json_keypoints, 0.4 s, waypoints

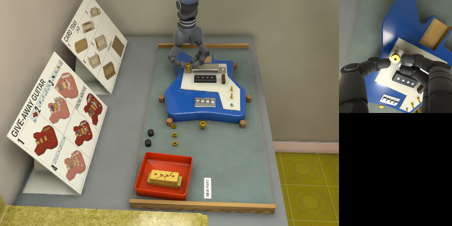R 876 -371 82, -1 0 -100, -78 -62 1, 21, tips 0 -23 159, 15 22 161, -15 21 160. Base. Camera 490 762 911, 29 -68 -67, -93 -35 -5
{"arm": {"points": [877.5, -370.6, 202.2, 892.4, -357.8, 82.0, 860.2, -383.5, 82.3], "thumb": [0.0, -22.6, 158.8], "index": [15.2, 21.5, 160.5], "middle": [-15.2, 20.6, 159.7]}, "base": [0.0, 0.0, 0.000]}

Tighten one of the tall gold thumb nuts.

{"arm": {"points": [875.2, -376.3, 202.4, 876.2, -355.8, 82.4, 872.5, -396.7, 82.4], "thumb": [0.0, -22.0, 158.7], "index": [15.2, 21.8, 160.6], "middle": [-15.2, 20.9, 159.8]}}
